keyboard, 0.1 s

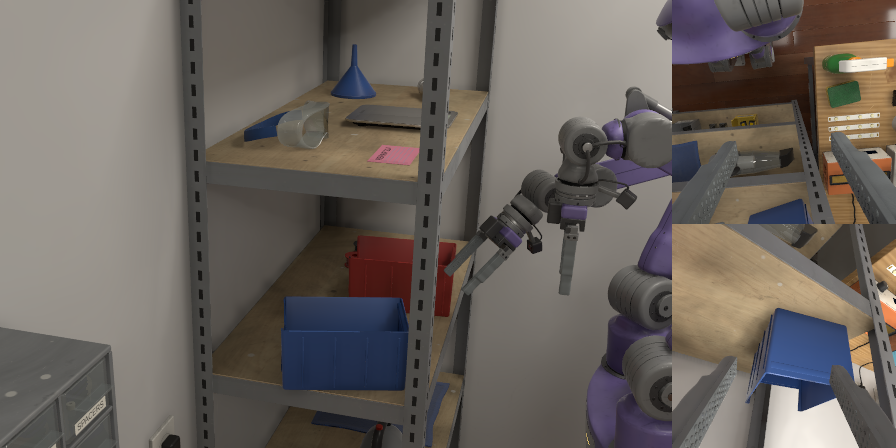R 259 630 1475, -67 73 -16, 26 2 -97, 80. L 404 537 1273, 0 100 0, -26 0 -96, 80. Camera 796, 1 33 94, 100 -2 0

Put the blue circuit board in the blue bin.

R> d5 w1
